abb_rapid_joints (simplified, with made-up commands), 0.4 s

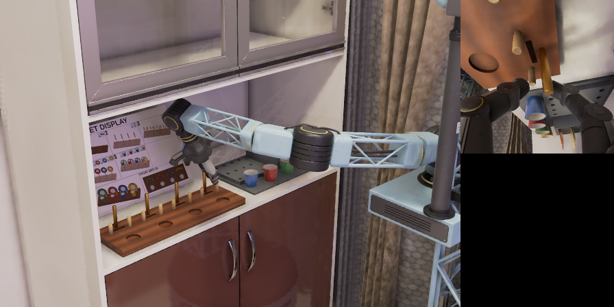R joints -78 80 -87 64 54 98 24, 641 504 83, 1 -44 -90, 98 -19 10, 21, tips 0 -23 175, 30 124 157, 0 21 178, -30 125 157. Torso joints 463. Camera -949 1700 970, 72 -58 -37, -63 -77 -1
MoveAbsJ [-78.3,79.7,-87.4,64.5,54.0,97.6,24.2], v10, fine, tool0;
g_MoveTo 20.6;
Set_thumb [0.0,-23.0,175.5];
Set_index [30.3,124.3,156.9];
Set_middle [0.0,20.9,177.6];
Set_ring [-30.3,124.5,157.0];
Set_torso [462.9];

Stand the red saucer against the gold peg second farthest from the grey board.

MoveAbsJ [-80.2,79.2,-88.0,67.3,53.5,96.4,23.1], v30, fine, tool0;
g_MoveTo 20.7;
Set_thumb [0.0,-23.5,175.4];
Set_index [30.3,124.2,157.0];
Set_middle [0.0,20.7,177.6];
Set_ring [-30.3,124.6,156.9];
